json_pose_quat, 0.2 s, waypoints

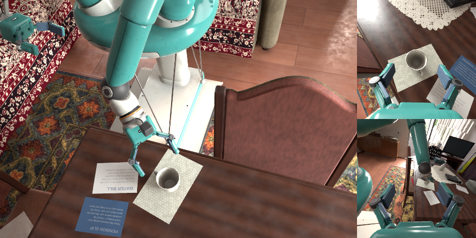R 422 -48 295, 8 99 -15, 96 -4 28, 96. L 592 290 87, 44 57 -69, 79 -61 0, 95. Camera 887 525 859, -48 -25 -84, -32 94 -10
{"right": {"position": [0.422, -0.048, 0.295], "rotation": [0.369, -0.479, -0.588, -0.538], "gripper": 0.096}, "left": {"position": [0.592, 0.290, 0.087], "rotation": [0.172, -0.826, -0.407, -0.351], "gripper": 0.095}}

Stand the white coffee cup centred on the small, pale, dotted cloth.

{"right": {"position": [0.421, -0.048, 0.296], "rotation": [0.368, -0.479, -0.588, -0.538]}, "left": {"position": [0.582, 0.278, 0.121], "rotation": [0.173, -0.826, -0.408, -0.349]}}
